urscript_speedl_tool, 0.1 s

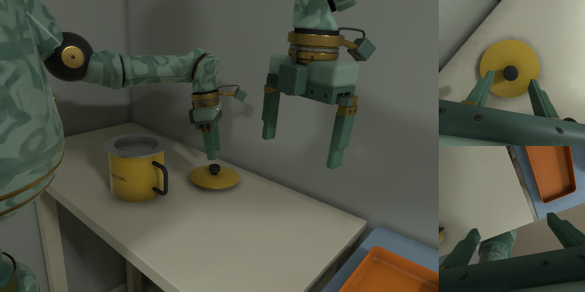R 124 172 455, 0 100 0, 61 0 -79, 110. L 5 334 804, 19 98 -6, -18 -2 -98, 56. Base. Camera 417, 2 37 93, 100 -6 0

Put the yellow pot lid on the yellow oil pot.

speedl(in_tool([0.000, 0.000, 0.000, 0.00, 0.00, 0.00]), a=5) # right
rq_move(0) # right
speedl(in_tool([0.001, 0.002, 0.008, 0.00, 0.00, 0.00]), a=5) # left
rq_move(124) # left
set_base([0.000, 0.000, 0.00])
